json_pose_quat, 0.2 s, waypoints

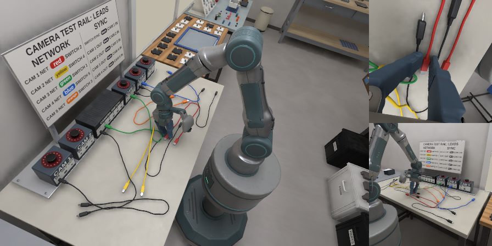R 385 -120 14, -25 15 -96, -84 47 29, 17. Base. Camera 483 512 842, -16 -65 -74, -98 5 17
{"arm": {"position": [0.385, -0.120, 0.014], "rotation": [0.070, 0.500, -0.854, -0.127], "gripper": 0.017}, "base": [0.000, 0.000, 0.000]}

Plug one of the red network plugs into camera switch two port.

{"arm": {"position": [0.385, -0.120, 0.012], "rotation": [0.061, 0.502, -0.856, -0.113], "gripper": 0.019}}
